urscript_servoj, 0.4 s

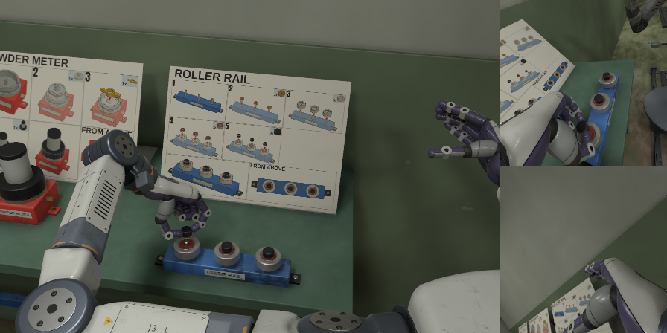R joints 31 19 -22 138 16 -53 99, 498 -32 1180, 38 92 4, 87 -37 31, 96, tips 15 -12 123, 21 106 124, 4 106 125, -13 107 122, -28 104 102. L joints 61 77 -51 85 121 -88 -47, 467 424 963, -22 -13 -97, -51 86 0, 9, tips 18 -30 107, 18 -62 109, 7 -45 63, -10 -42 56, -22 -41 51. Torso joints 624. Base. Camera -279 346 1640, 82 -4 -57, -4 -100 2
servoj([0.5465, 0.3314, -0.3843, 2.4162, 0.2706, -0.9323, 1.7288]) # right
rq_move(0) # right
set_thumb([0.015, -0.012, 0.123]) # right
set_index([0.021, 0.106, 0.124]) # right
set_middle([0.004, 0.106, 0.125]) # right
set_ring([-0.013, 0.107, 0.122]) # right
set_little([-0.028, 0.104, 0.102]) # right
servoj([1.0667, 1.3489, -0.8841, 1.4822, 2.1033, -1.5342, -0.8180]) # left
rq_move(232) # left
set_thumb([0.018, -0.030, 0.107]) # left
set_index([0.018, -0.062, 0.109]) # left
set_middle([0.007, -0.045, 0.063]) # left
set_ring([-0.010, -0.042, 0.056]) # left
set_little([-0.022, -0.041, 0.051]) # left
set_torso([0.624])
set_base([0.000, 0.000, 0.0000])

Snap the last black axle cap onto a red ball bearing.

servoj([1.0582, 1.3504, -0.8868, 1.4824, 2.1036, -1.5247, -0.8231]) # left
rq_move(255) # left
set_thumb([0.018, -0.036, 0.104]) # left
set_index([0.019, -0.054, 0.105]) # left
set_little([-0.021, -0.041, 0.051]) # left
